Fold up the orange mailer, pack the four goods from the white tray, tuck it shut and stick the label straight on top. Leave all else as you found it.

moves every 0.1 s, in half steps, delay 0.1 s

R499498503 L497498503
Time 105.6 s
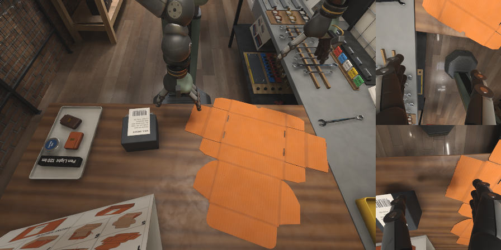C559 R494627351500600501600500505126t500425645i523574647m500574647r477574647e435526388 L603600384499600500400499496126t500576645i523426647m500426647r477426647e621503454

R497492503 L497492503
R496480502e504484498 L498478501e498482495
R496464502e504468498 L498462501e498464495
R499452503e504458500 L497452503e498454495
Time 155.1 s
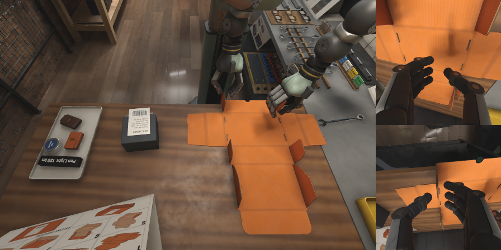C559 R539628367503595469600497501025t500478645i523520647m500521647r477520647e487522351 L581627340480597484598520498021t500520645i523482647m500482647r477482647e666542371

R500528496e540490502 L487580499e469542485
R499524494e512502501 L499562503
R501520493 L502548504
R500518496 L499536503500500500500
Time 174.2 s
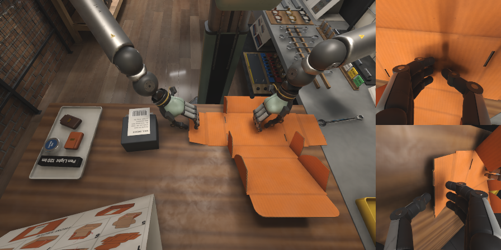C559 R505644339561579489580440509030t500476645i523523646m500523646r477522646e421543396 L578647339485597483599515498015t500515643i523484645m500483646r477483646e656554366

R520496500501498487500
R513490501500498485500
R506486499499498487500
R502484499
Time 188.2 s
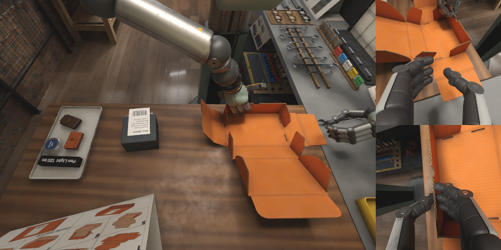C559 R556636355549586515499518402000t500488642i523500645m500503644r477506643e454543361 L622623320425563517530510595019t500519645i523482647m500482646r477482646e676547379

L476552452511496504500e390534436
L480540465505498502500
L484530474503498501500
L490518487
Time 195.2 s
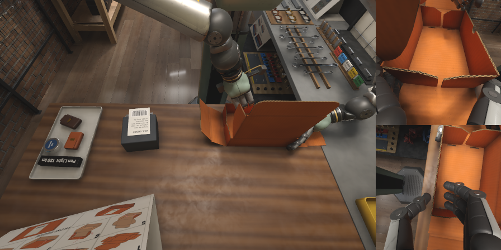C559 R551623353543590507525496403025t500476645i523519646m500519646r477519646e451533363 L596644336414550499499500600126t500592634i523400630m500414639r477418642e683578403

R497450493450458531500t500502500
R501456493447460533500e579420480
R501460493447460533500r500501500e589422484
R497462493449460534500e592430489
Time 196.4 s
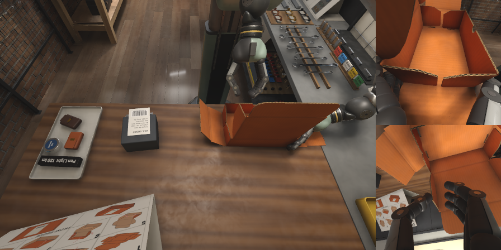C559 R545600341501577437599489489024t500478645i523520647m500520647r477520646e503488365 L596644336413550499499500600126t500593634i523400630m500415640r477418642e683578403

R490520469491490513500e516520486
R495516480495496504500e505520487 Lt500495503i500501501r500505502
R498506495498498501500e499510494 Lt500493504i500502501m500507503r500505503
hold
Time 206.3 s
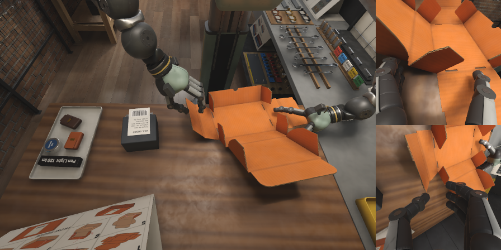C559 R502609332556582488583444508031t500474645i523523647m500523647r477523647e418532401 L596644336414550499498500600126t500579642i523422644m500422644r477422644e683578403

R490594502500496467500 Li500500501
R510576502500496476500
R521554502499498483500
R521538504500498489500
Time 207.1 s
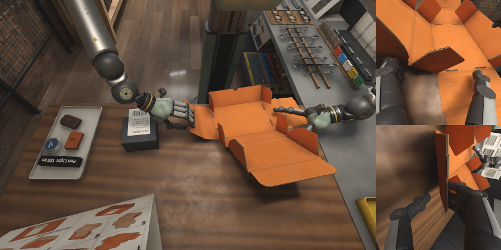C559 R501634333579561492561422511030t500475645i523523647m500523647r477523647e419544399 L595644336414550499499500600126t500579642i523422645m500422644r477422644e683578403

hold
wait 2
R504498500
hold
hold
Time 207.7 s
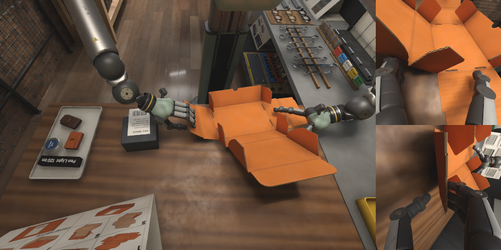C559 R501633333579561491561422511030t500475645i523523647m500523647r477523647e419544399 L596644336414550499499500600126t500579642i523422645m500422644r477422644e683578403

hold
R488482499t500497500i500503500m500503500r500503500 L500498500t500503498i500497498m500497498r500497498
R475464498 L499498498499502498500t500507496i500494496m500493496r500494496
R467446504 L499500498t500510494i500491494m500490494r500491494
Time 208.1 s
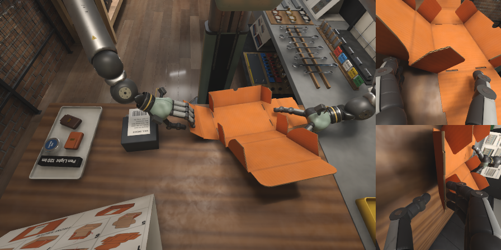C559 R500631332579561491562422511032t500474645i523524647m500524647r477524647e419543400 L596644335414550499499500600126t500581642i523421644m500421644r477421644e683578403

R470436516503500501500 L499500498499502498500t500511492i500489492m500489492r500489492
R494432540511510510500 L500498500500504500500t500512491i500488492m500488492r500488492
R522434563525520522500 L499498498500504500500t500512490i500487492m500487492r500487492
R545450570536530532500 L501500497t500512490i500488492m500488492r500488492
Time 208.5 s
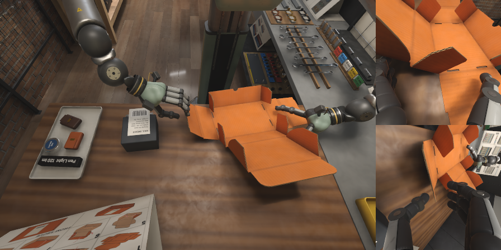C559 R495620336577564491564424506035t500472645i523526647m500526647r477526647e415540410 L595644335414551501501500600126t500591635i523410637m500410636r477410636e682578401

R557472569541536537500e506472475 L503500497499502498500
R566484564543538538500e521462436 Lr500496497e495496489
R568492564546540534500e537456411 L500500496501502497500
R568504564545544528500e547464404 L499502498501502497500i500499499
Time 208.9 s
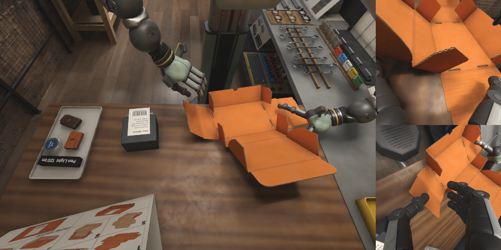C559 R508613353553585497578450463035t500472645i523526647m500526647r477526647e416534407 L595645334415552502503500600126t500602626i523399629m500399630r477399630e681577399

R575514569544548520500 L498494496499502498500
R580532571539552509500 L500498500499504498500
R580546565531554497500 L500500500
R568550553525550491500
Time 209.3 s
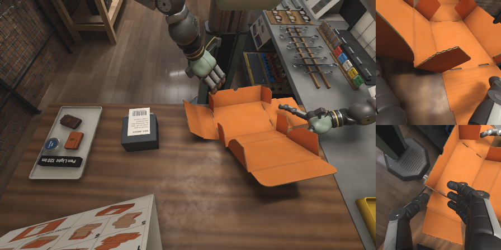C559 R525618367543590507562476425035t500472645i523526647m500526647r477526647e426530388 L595644333415553504505500600126t500602625i523399629m500399630r477399629e680577397

R552550538516542491500
R539546522508532494500e521534473
R526540514505524498500e520522476
R513522505502514499500e509514487
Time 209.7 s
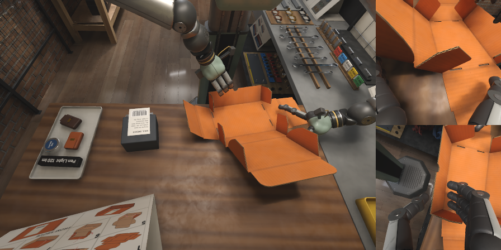C559 R536629374548587504537484409035t500472645i523526647m500526647r477526647e431538380 L595645333415553504505500600126t500602625i523399629m500399630r477399629e679577396

hold
hold
hold
hold
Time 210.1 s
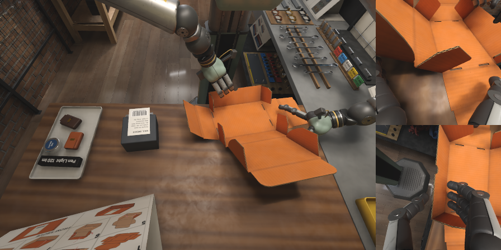C559 R537630374549587502533484407035t500472645i523526647m500526647r477526647e432539378 L595644333415553504505500600126t500602625i523399629m500399630r477399629e679577396

hold
L500498500
hold
L498498501
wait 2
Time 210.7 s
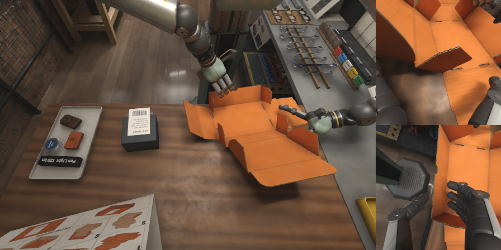C559 R537630374549587502533484407035t500472645i523526647m500526647r477526647e432539379 L595644332415553504505500600126t500602625i523399629m500399630r477399629e679577396

R506512504502508499500
R511526506504514498500
R511530506504516498500
R511526506504514498500
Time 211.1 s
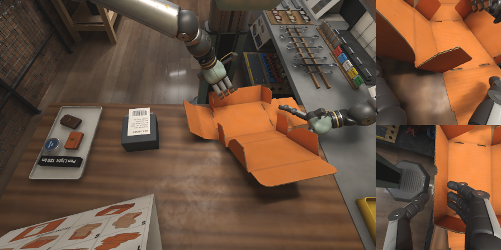C559 R538634375549587501527486405035t500472645i523526647m500526647r477526647e433542378 L595644332415553504505500600126t500602625i523399629m500399630r477399629e679577396

R511520506502512499500
R507516506502510499500
R503508503
hold
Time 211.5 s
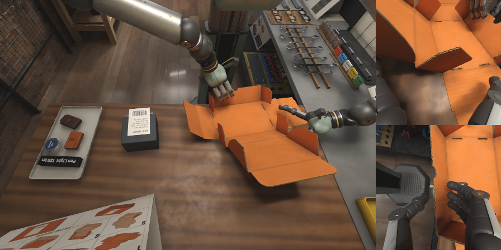C559 R540639375550587498518488402035t500472645i523526647m500526647r477526647e435546376 L595644332415553504505500600126t500602625i523399629m500399630r477399629e679577396

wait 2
Rt500503500i500496500m500496500r500496500
Rt500505500i500495500m500494500r500494500
Ri500495500
Rt500504500i500495500m500494500r500494500
Rt500504500i500495500m500494500r500494500
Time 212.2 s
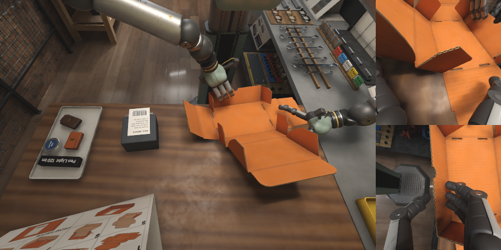C559 R540639375550587498518487403027t500476645i523522647m500521647r477521647e435546376 L595644332415553504505500600126t500602625i523399629m500399630r477399629e679577396

Rt500504501i500495500m500494500r500494500
Rt500504501i500494500m500494500r500494500
Rt500505500i500494500m500494500r500494500
Rt500506500i500494500m500494500r500493500
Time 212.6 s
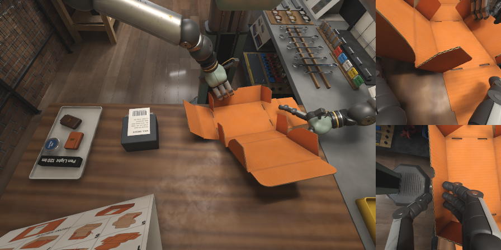C559 R540639375550587498518487403017t500480645i523516647m500514647r477515647e435546376 L595644332415553504505500600126t500602625i523399629m500399630r477399629e679577396

Rt500506500i500494500m500494500r500498500
Rt500501500i500494500m500494500r500499499
Rt500500499i500494499m500495499
Rt500507497i500497498r500493497
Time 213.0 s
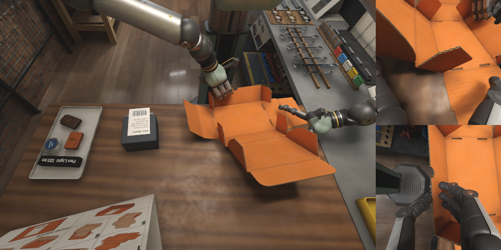C559 R540638375550587498519487403006t500484646i523509647m500508647r477513648e435546376 L595644332415553504505500600126t500602625i523399629m500399630r477399629e679577396

Rt500520491i500493496m500492496r500487495
Rt500529485i500489494m500487493r500482493
Rt500530483i500488494m500485492r500480492
R498502505t500526485i500492496m500483491r500480491
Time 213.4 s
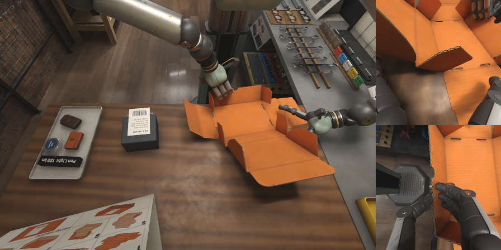C559 R541638375550587498518487403001t500488644i523501643m500507646r477512647e435546376 L595644332415553504505500600126t500602625i523399629m500399630r477399629e679577396

Rm500483491
hold
hold
R499498498505500502500
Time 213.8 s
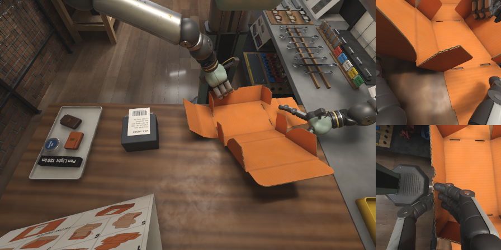C559 R541638375550586497518486403000t500489644i523501643m500506646r477511647e435546376 L595645332415553504505500600126t500602625i523399629m500399630r477399629e679577396

R500494491510502502500
R501492487510502502500
R502492486510500502500i500491496r500484493
R502492484510500502500
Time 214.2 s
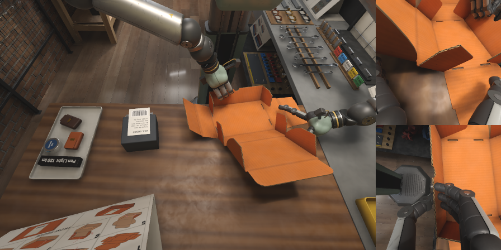C559 R541637373550587501518491402000t500489644i523501643m500505646r477509646e436545375 L595645332415553504505500600126t500602625i523399629m500399630r477399629e679577396

R503494483508500503500
R503494483508500503500
R503496483510500502500e519488483
R503502481517500503500e523490479
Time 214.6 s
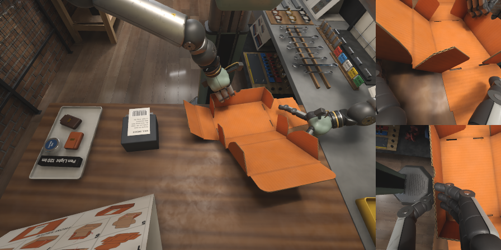C559 R542636369548587507518497402000t500489644i523501643m500505645r477509646e438543372 L595644332415553504505500600126t500602625i523399629m500399630r477399629e679577396

R504506480524500505500e533492470
R503510483524500505500
R503510488520500504500
R502512495i500490495m500485493
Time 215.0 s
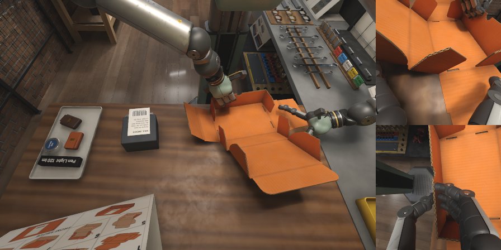C559 R542636365546586520518513402000t500489644i523501643m500505645r477508646e443541368 L595645332415553504505500600126t500602625i523399629m500399630r477399629e679577396

hold
hold
L493500519
L486498537
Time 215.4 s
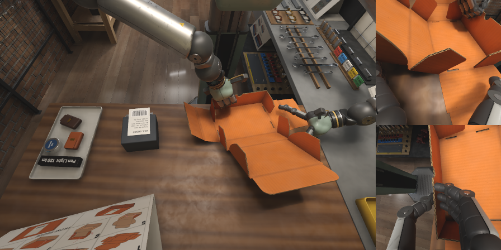C559 R542636365546586524518517403000t500489644i523501643m500504645r477508646e445541367 L595644333415553504505500600126t500602625i523399629m500399630r477399629e679577396

R499510503 L484498553
Rt500526484i500493497m500487494 L485498559
L488498560500498500500i500499499
L486496552501496502500
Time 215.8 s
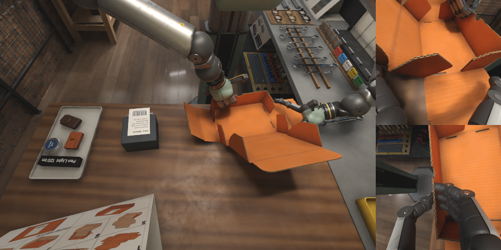C559 R542636364546586524518517403000t500489644i523501643m500504645r477508646e445541367 L593645341416553504505500600126t500602625i523399629m500399630r477399629e683578403

L482498539499488503500i500499499
L477500528500480504500
L472498515501476506500i500499499
L469498505500476504500
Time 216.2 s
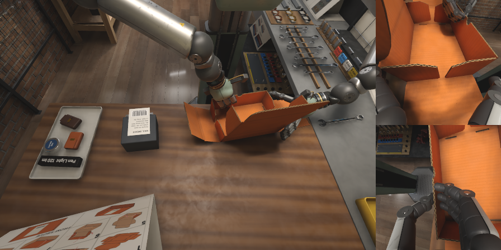C559 R543636364546586524518517403000t500489643i523501643m500504645r477508646e445541367 L589644350415552496495500600126t500602625i523398629m500399630r477399629e688579413

L474498501501482502500
L480498500501490502500
L487498499500496500500
hold
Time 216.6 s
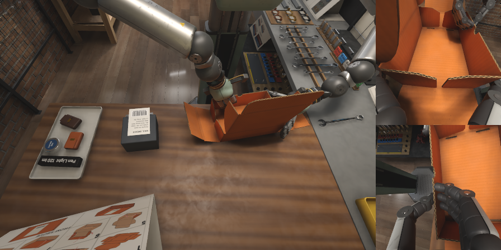C559 R543636364546586523518517403000t500489643i523501643m500504645r477508646e445541367 L585644350415550483481500598126t500602625i523398628m500399630r477399629e689580419

hold
Lt500498502m500502501r500502501
Lt500494505m500506504r500506504
Lt500491508m500509506r500509506
Lt500500499m500511507r500511507
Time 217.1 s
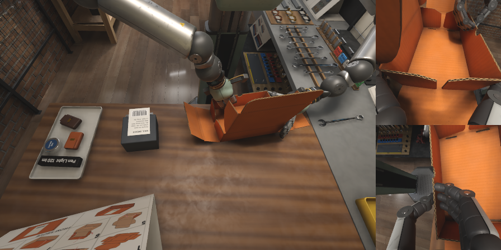C559 R543636364546586523518517403000t500489643i523501643m500504645r477508646e445541367 L585643350415550482479500598126t500601626i523398628m500402631r477401631e689581419

Lt500502498m500512507r500512507
Lm500510506r500510506
R499510503501500502500 Lm500501501r500509506
Lt500496503i500502502m500502501r500501500
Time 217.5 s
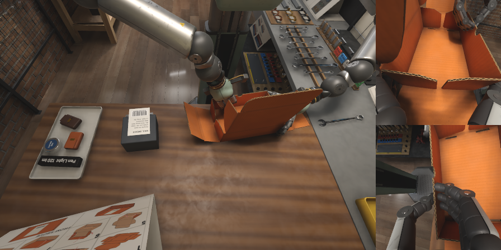C559 R543636364546586523518517403000t500489643i523501643m500504645r477508646e445541367 L585643350415550483480500598126t500601626i523398629m500412638r477414639e689581419

hold
hold
R500506500496500500500t500514494i500496498m500493497r500492497 Lt500498502i500504503m500503502r500501500
R502500499491500500500t500499500i500499500m500499500r500499500 Lt500499501r500499500
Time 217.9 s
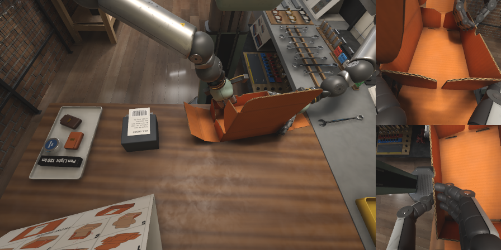C559 R543636364545586523518517403000t500489643i523501643m500504645r477508646e445541367 L585643350415550483480500598126t500598628i523397628m500411637r477415639e689581419

R501498502488500499500i500501500m500501500r500501500 Lm500504502
R501496506488500499500 Li500502501
R500496509492500497500t500501499i500501500m500502500r500502500 Li500501501
R498496505495498498500t500500499i500501500r500502500 Lt500498502m500503502r500501501
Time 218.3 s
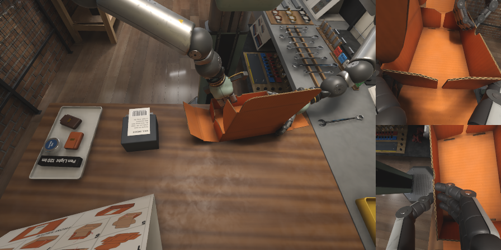C559 R543636364546587517518510402001t500486644i523503643m500506645r477508646e443541368 L584643350415550483480500598126t500598628i523401630m500413638r477414639e689581419

R496490502497496499500t500496499i500506500m500505500r500506500
R493482499497492499500t500490501i500516502m500513501r500511501
R486470493497486499500t500485501i500517503m500515501r500512501 Li500503502r500502501
R482460490493480499500t500489501i500513503m500512501
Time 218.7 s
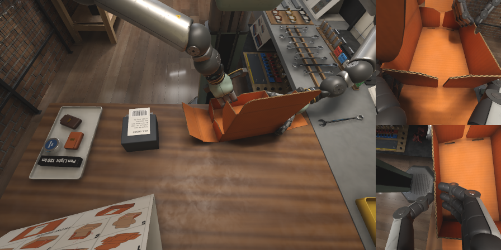C559 R541633364546587518523507403015t500481644i523512644m500513646r477516646e442540369 L584644350415550483481500598126t500598629i523399630m500413638r477415640e689581418

R488448488481470502500t500495501i500507502r500505500 L500500500m500503502
R495442489468462506500t500501501e515444493 L501500497500502500500t500497502i500501501
R509446491461464511500t500502500i500502500 L506500493m500503502
R521454493457468513500t500502500r500501500 L507500490500504500500
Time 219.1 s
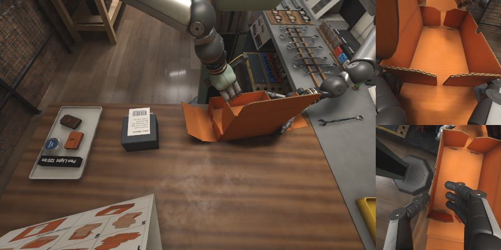C559 R539622361541591512545491411031t500474645i523522647m500522647r477522647e442531370 L584644349415550484481500598126t500598629i523401631m500413639r477416640e688581418

R527460492453470512500 L509500485500506500500t500496503m500505503r500502501
R530464489453472512500 L511498482500506500500i500502501
R533464485454472514500 L511498480500506500500t500495504m500506503r500502501
R536466482455472516500 L512498479500506500500i500503502r500502501
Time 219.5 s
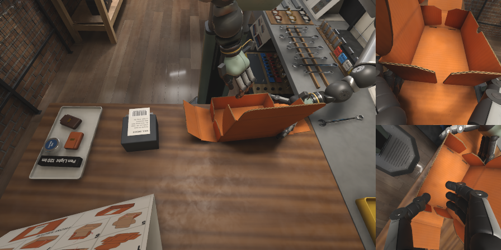C559 R545614358533594491563471428030t500475645i523523646m500522647r477523647e452521364 L586644346414550487485499599126t500598629i523401631m500414639r477418641e687581415

R541470475455472518500e598446469 L513500476499508498500t500494504i500503502m500507503r500502501
R542474466457472522500 L513498476499508498500t500493505i500503503m500507504r500503502
R541478460460470523500 L512498477500508500500t500493505i500503503m500507504
R541480455462470524500 L512500477500508500500t500493505i500503502m500508504r500503501
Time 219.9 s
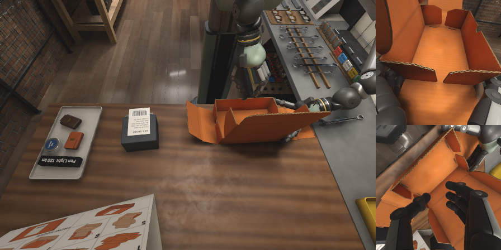C559 R554608350524590463583461459029t500475645i523523646m500522647r477523647e472509358 L589644341414550492491499600126t500596631i523404633m500415640r477420643e685580410

R539484450465470525500 L510500478499506498500t500493505i500504502m500508504r500503501
R535486447469474523500 L508498483499506498500t500492505i500504502m500509504r500503501
R524492447477482517500e542496496 L507498486t500490507i500506503m500511505r500505503
R514498452486490508500e519502498 L505498487500504500500t500486508i500506503r500506503
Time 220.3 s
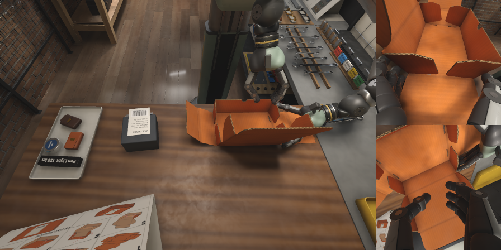C559 R563604338518582446595470487029t500475645i523523646m500522647r477523647e491505356 L592644336414550496496500600126t500590634i523409636m500421643r477423644e683580405

R505500463 L501498493t500484509i500510505m500510505r500509505
R501500473498500501500 Lt500485508i500509505r500507503
R499500487 L498500501t500487506i500508504m500508503r500508503
Lt500490505i500507504m500502501r500502501
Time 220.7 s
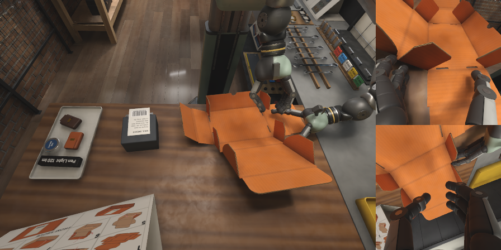C559 R564605330517581444596473490029t500475645i523523646m500522647r477523647e493505355 L593644334413550498497499600125t500575644i523418641m500432648r477431648e682580402

Lt500507498i500500502m500489496r500491497
L499498503500500500500t500509497i500502503r500487495
Lr500487494
Lr500494497
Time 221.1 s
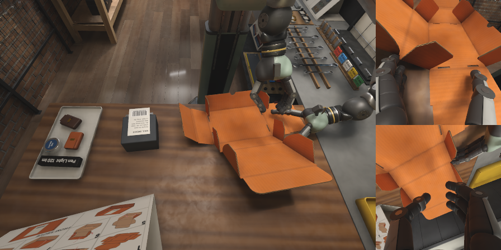C559 R565605330517581443596473490029t500475645i523523646m500522647r477523647e493506355 L593644334413550498497500600126t500576644i523420643m500425646r477426646e682580402

Lr500500499
Li500501500r500502501
R496498502 Li500501500
L497500503i500501500
hold
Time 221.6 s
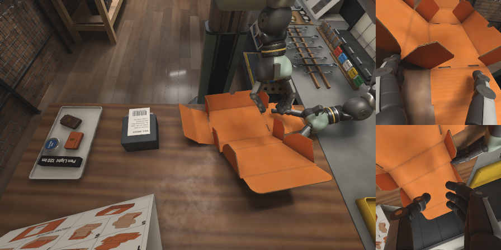C559 R565605330517581443596472490029t500475645i523523646m500522647r477523647e493506355 L593644334413550498497500600126t500579643i523422645m500422645r477421644e682580402

hold
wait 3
R497500503
R495500502
hold
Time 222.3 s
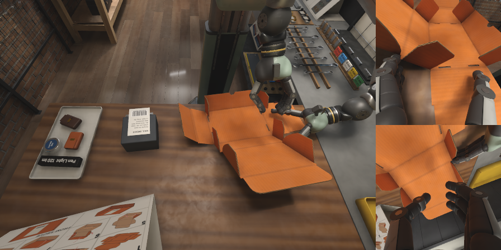C559 R564605330517581443596472490029t500475645i523523646m500522647r477523647e492506355 L593644334413550498497500600126t500580643i523422644m500422645r477422644e681580402

hold
R496498506502502499500m500501500 L498498501
R487498519511506495500t500497500i500503500m500504500r500503500 L502496495t500504498i500496498m500496498r500497498
R473496532523510492500 L503496488t500507495i500493495m500493495r500493495
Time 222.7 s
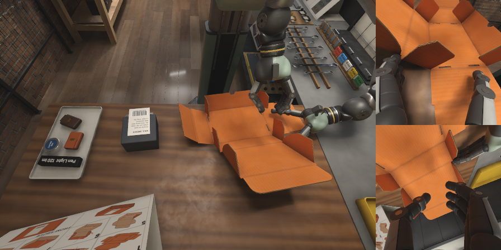C559 R564605331517582445595472488030t500475645i523523646m500523647r477523647e492506355 L593644334413550498497500600126t500580643i523422644m500422645r477422644e681580402

R457498546536514488500i500503500 L504496480500502500500t500510493i500490493m500490493r500490493
R449498558544518487500m500501500 L505494476499504503500t500511492i500489492m500489492r500489492
R442500566550522484500 L506496469500508504500t500512491i500488492m500488492r500488492
R440502571555524482500e387526531 L509500465501512508500t500513490i500487492m500487492r500487492
